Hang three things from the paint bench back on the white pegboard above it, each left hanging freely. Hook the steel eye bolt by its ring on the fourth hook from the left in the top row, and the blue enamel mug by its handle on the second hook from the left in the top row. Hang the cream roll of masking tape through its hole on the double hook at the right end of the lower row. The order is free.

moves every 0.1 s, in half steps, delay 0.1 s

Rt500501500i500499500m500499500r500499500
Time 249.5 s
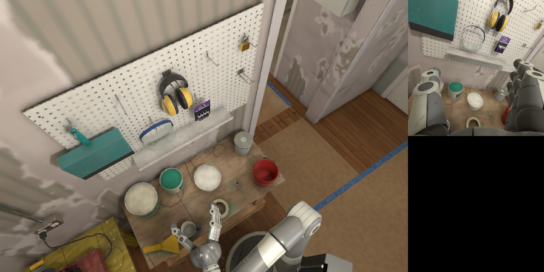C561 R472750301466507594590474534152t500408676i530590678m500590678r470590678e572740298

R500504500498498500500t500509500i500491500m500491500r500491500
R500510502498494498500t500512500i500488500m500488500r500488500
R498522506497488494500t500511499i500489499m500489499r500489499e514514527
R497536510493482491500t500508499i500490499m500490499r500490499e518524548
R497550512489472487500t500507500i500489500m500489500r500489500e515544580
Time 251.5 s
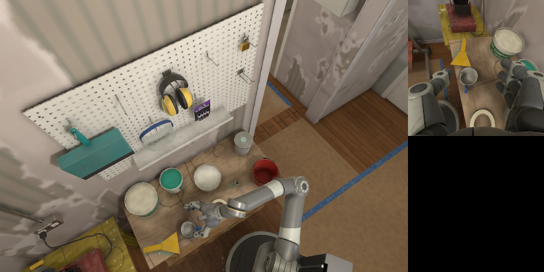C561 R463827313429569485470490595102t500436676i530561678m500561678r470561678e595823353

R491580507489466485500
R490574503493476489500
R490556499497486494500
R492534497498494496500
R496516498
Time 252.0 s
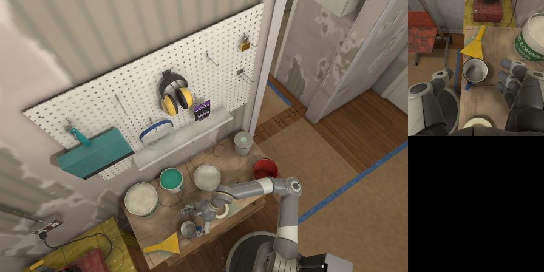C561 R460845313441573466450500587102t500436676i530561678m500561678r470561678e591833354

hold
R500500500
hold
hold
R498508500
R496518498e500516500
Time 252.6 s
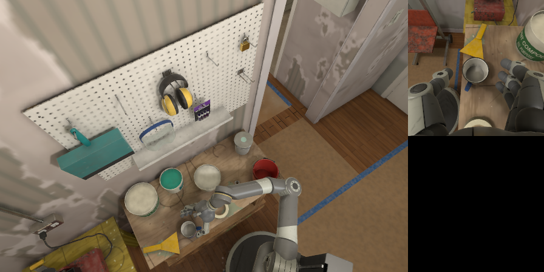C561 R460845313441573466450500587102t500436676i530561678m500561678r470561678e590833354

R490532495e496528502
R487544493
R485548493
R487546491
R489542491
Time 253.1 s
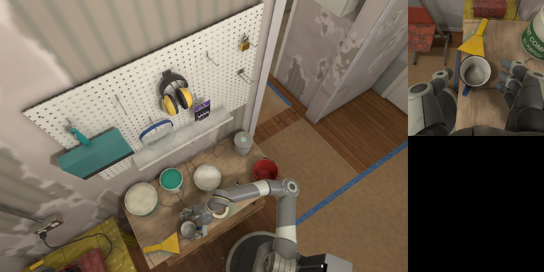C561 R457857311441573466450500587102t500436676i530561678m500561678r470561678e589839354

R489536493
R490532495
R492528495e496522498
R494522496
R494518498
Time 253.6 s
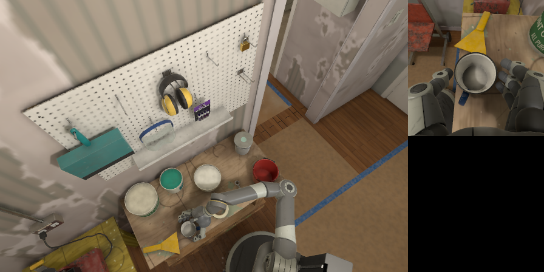C561 R454865309441573466450500587102t500436676i530561678m500561678r470561678e587843354

hold
R500502500
hold
hold
R498500500t500506500i500496500m500496500r500496500
Rt500514500i500488500m500488500r500488500
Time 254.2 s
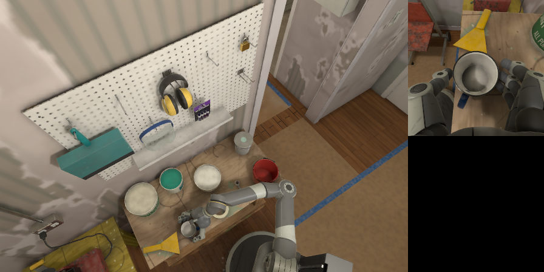C561 R454867309441573466450500587102t500436676i530561678m500561678r470561678e587844354

Ri500488500m500488500r500488500
Rt500508500i500488500m500488500r500488500
R500500500t500504500i500495500m500495500r500495500
Rt500491500i500495500m500499500r500495500
Rt500504500i500498500m500498500r500498500
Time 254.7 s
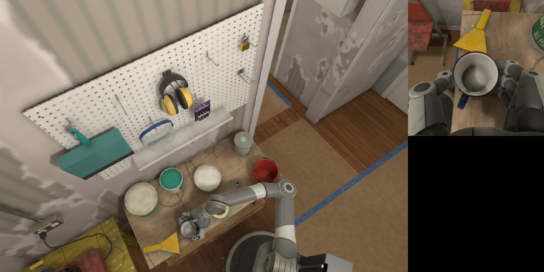C561 R454867309441573466450500587078t500448676i530547678m500549678r470547678e587844354

Rt500516498i500493499m500492499r500493499
Rt500529495i500488498m500486498r500488498
Rt500529495i500487498m500484498r500487498
Rt500528494i500486498m500480497r500484497
Rt500526495i500488498r500485498
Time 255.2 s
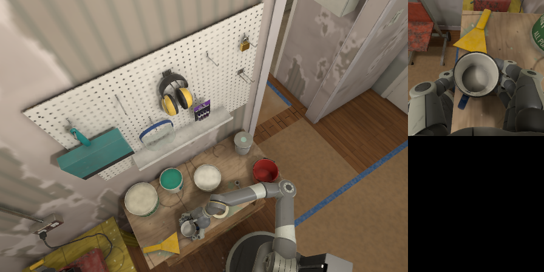C561 R454867309441573466450500587074t500451675i530542677m500548678r470544678e587844354

Rt500523496i500489499m500482498r500487498
R500496500t500522497i500490499m500483498r500488499
R500488500t500521497i500491499m500484498e502490500
R500478500t500520497r500489499e502480500
R500470500i500492499e502470500
R500462500e502464500
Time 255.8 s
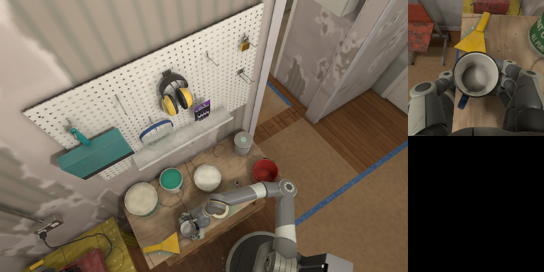C561 R454864309441573466450500587074t500450676i530542678m500548678r470544678e587842354

R500454500e502458500
R500450500e502452500
R500444500e500448502
R500450500e500452500
R500454498e502456500
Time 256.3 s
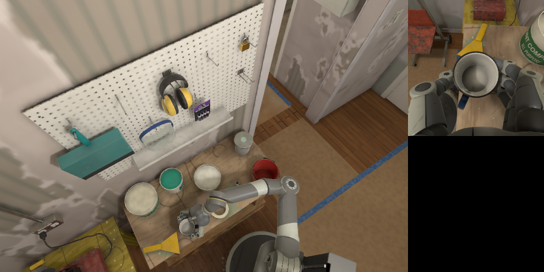C561 R454850309441573466450500587074t500450676i530542678m500548678r470544678e587830354

R500456498e502458500
R500458500e502458500
R500458500e502458500
R500456500e502456500
R500454500e502456500
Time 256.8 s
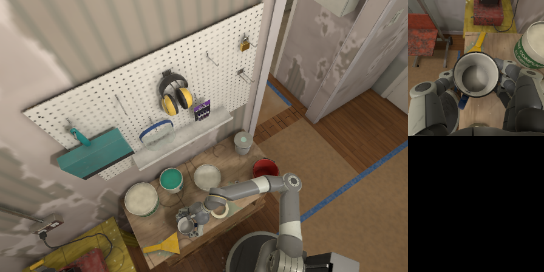C561 R454838309441573466450500587074t500450676i530542678m500548678r470544678e586817354

R502454500e502456500
R500458500e502460500
R500458500e502460500
R500456500e502456500
R500456500e502456500
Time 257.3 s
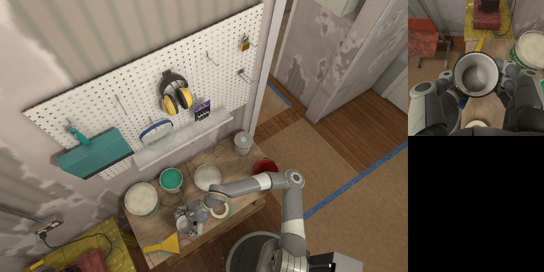C561 R454826309441573466450500587074t500450676i530542678m500548678r470544678e587806354

R500456500e502456500
R500454500e502456500
R500454500e502456500
R500456500e502456500
R500454500e502454500
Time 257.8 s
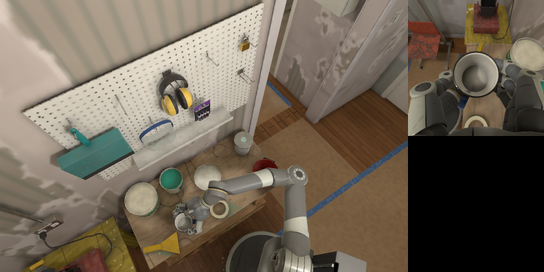C561 R454814309441573466450500587074t500450676i530542678m500548678r470544678e587793354

R500452500e502454500
R500454498e502456500
R500456498e502458500
R500458500e502458498
R500464500e504462498
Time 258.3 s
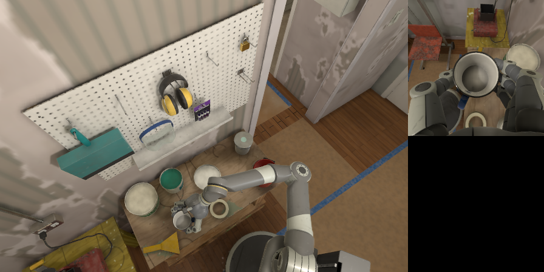C561 R454800309441573466450500587074t500450676i530542678m500548678r470544678e587778354

R502472500e504470498
R500480500e504478500
R500490500
hold
hold
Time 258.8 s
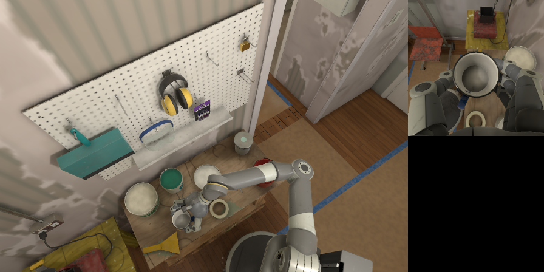C561 R454796309441573466450500587074t500450676i530542678m500548678r470544678e587773354

hold
R498490502504498502500
R496482506508494503500
R493470509514488503500
R491456515519482508500
R486442519527474510500
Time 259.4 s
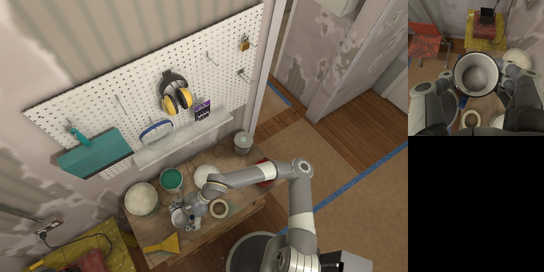C561 R453791311441574468445492583074t500450676i530542678m500548678r470544678e585767355

R482430523535470513500
R482426525537468513500e476438504
R482422527537466513500e480442502
R482422527537466513500e482444500
R482422527539468515500
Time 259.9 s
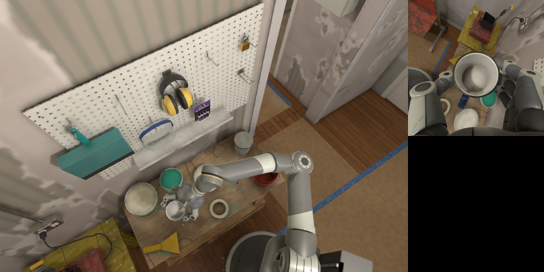C561 R448772318440576475426460555074t500450676i530542678m500548678r470544678e579749356

R482424527539468515500
R482422527539466513500
R482422527539466513500e487454493
R482424527537466515500
R484424527537466515500
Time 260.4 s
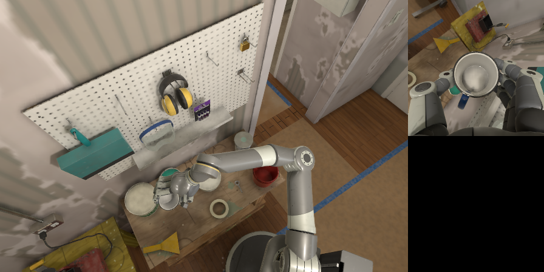C561 R442751325437576484423438510074t500450676i530542678m500548678r470544678e575735354

R484422527539466515500
R484422527539468515500e487464491
R482420529539468515500e485468491
R481420531539466513500e483468491
R481420531539466513500
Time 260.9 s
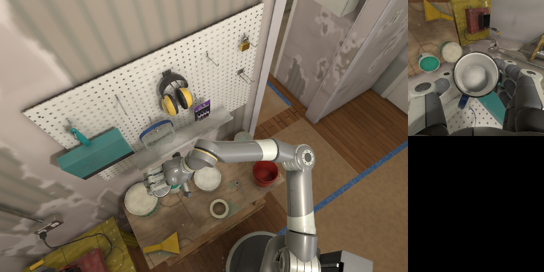C561 R438731332431572489434432467074t500450676i530542678m500548678r470544678e573727352

R481418531539466515500
R481418531539466515500
R481416533537466515500e473472488
R479416534537468515500e469472487
R475416538539468515500e459472487
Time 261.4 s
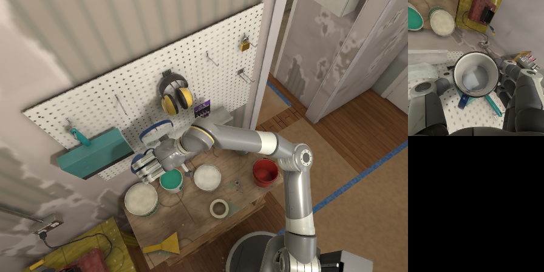C561 R432706342425565490464447423074t500450676i530542678m500548678r470544678e565716348

R475416540539466513500
R475422540539466513500
R475428540537470515500
R479438534531474513500
R484450529525480510500
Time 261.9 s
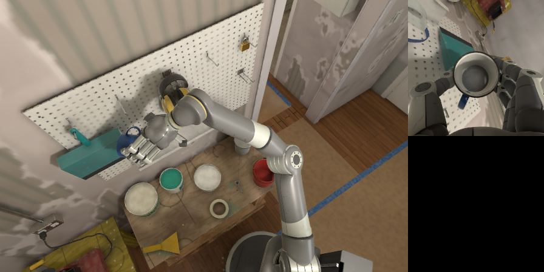C561 R426687352421560488494473404074t500450676i530542678m500548678r470544678e554708343

R488468521517488507500
R493482511510492505500
R498490506
hold
hold
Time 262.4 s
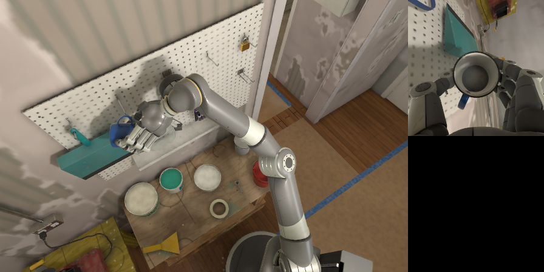C561 R423679357419557486508486401074t500450676i530542678m500548678r470544678e547704339

hold
hold
R497502508
R493504517
R490510527
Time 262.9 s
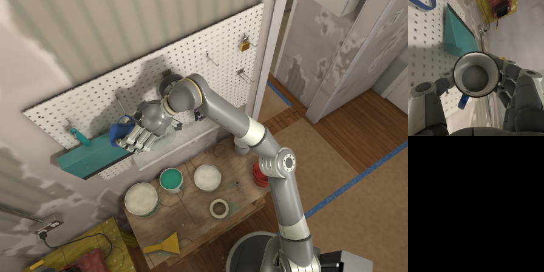C561 R422679358419557486507486401074t500450676i530542678m500548678r470544678e546704339

R487514533500498502500
R487516531502498502500e480514504
R488516527e482512502
R490516521506502501500e492510503
R494516520510502501500e501508506
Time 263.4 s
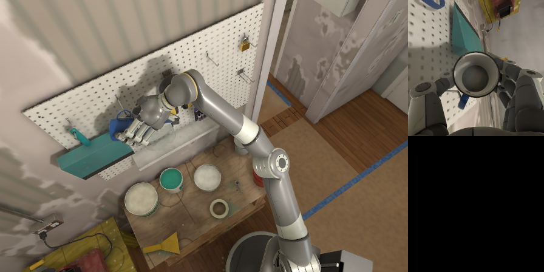C561 R419683365419557485509487401074t500450676i530542678m500548678r470544678e542707339

R497514518516500501500
R494514520520500504500
R495514516518500503500
R495512514516500503500
R495510512514500501500
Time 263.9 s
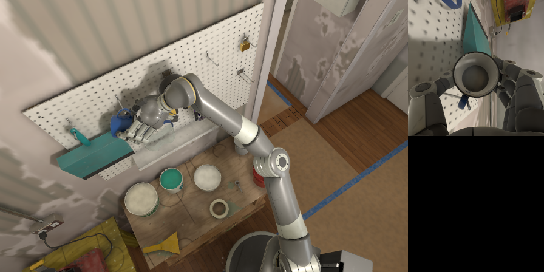C561 R417687371418557494508501400074t500450676i530542678m500548678r470544678e544709341

R495510510512500501500
R495508508510500501500
R497506508508500503500
R500502504
hold
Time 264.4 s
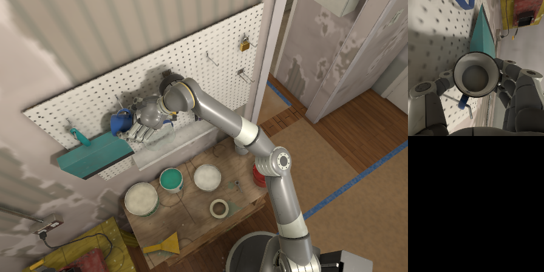C561 R416690374417556500508512401074t500450676i530542678m500548678r470544678e545711342

hold
hold
hold
Rt500514499i500494500m500489499r500492499
Rt500505500i500498500m500496500r500497500
Rt500499500i500501500m500501500r500501500
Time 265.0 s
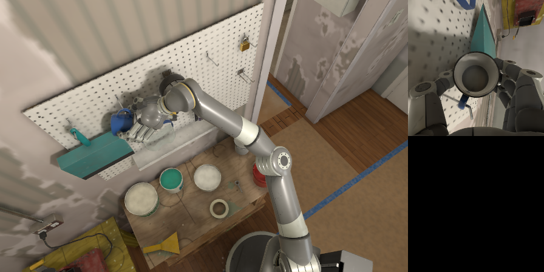C561 R416690374417556500508512401075t500450676i530542678m500548678r470544678e546711343

Rt500498500i500502500m500502500r500502500
Rt500497500i500503500m500503500r500503500
R502498500t500496500i500504500m500504500r500504500
R508496499t500488500i500515500m500511500r500514500
R512492497t500489500i500515500m500509500r500513500
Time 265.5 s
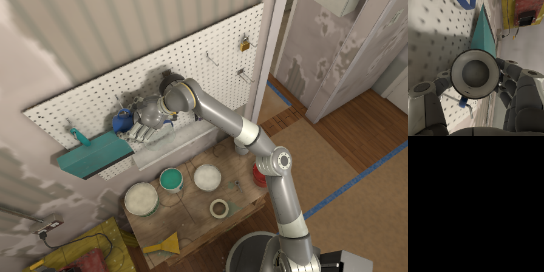C561 R416690374417556500508512401087t500444676i530549678m500554678r470550678e546711343

R522486498t500492500
R530480499t500497500
R541474495500500498500e524490498
R549468494r500501500e528488496
R553466494e534486497
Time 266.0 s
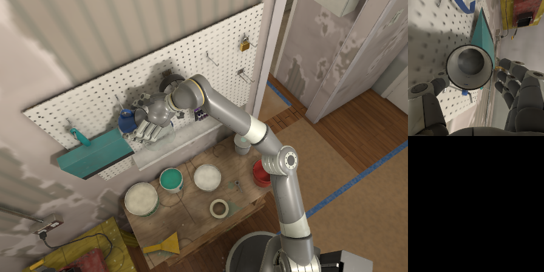C561 R424684373417556500508513401100t500436676i530560678m500560678r470559678e551709343

R552466496500500500500t500501500e535486495
R543472496
R532478497
R520484498
R514490499
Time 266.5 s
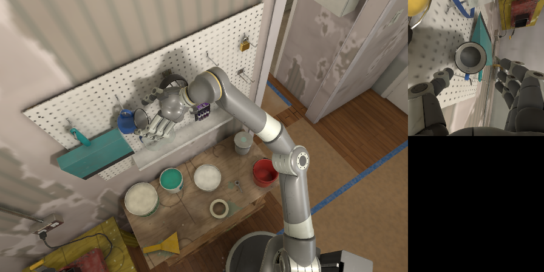C561 R436677372417556500508513401099t500437676i530560678m500560678r470560678e559705341

R508496499
hold
hold
hold
hold
Re509486493
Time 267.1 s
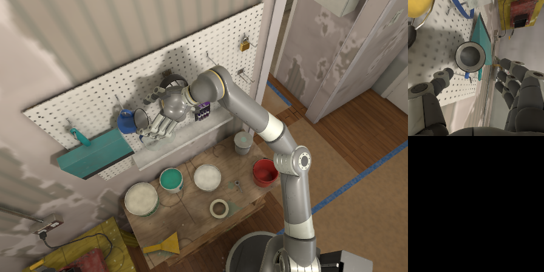C561 R437676372417556500508513401099t500437676i530560678m500560678r470560678e560705341

Re515478485
Re515476483
Re513478483
R500500500e513480485
R505504492496502502500e520492496
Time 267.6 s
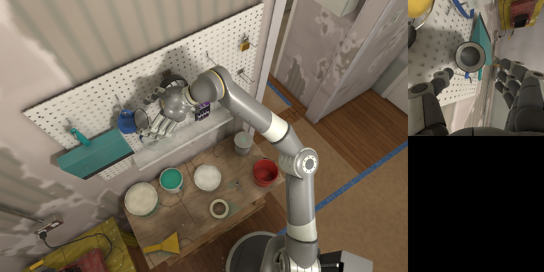C561 R437676372417556500508513401099t500437676i530560678m500560678r470560678e563700338

R512510481490504503500
R521518466482508502500
R528526452476510504500
R535538443469512507500
R539550443463516509500e590538509
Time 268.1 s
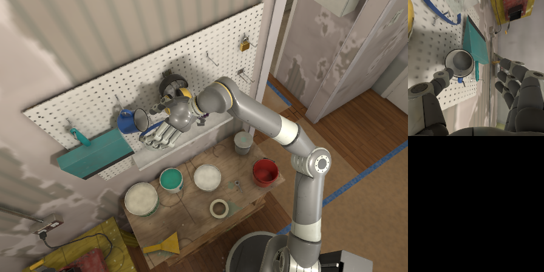C561 R443682361415552497499494400099t500437676i530560678m500560678r470560678e579703339

R540564449455518508500e590546509
R538574457451518510500
R533580467449518510500
R528584476449516508500e559578517
R521586484449516506500e549578514
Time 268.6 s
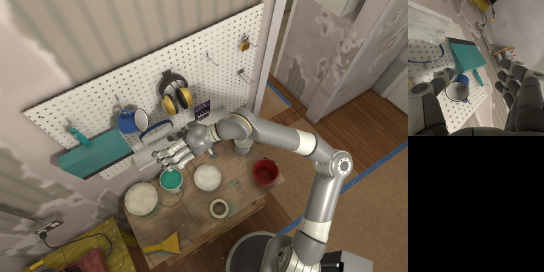C561 R452700351410543493485454412099t500437676i530560678m500560678r470560678e599715341

R517588489450518504500e546566506
R515588493450518502500
R512586497450518502500
R508588501450520502500
R506590502450522500500
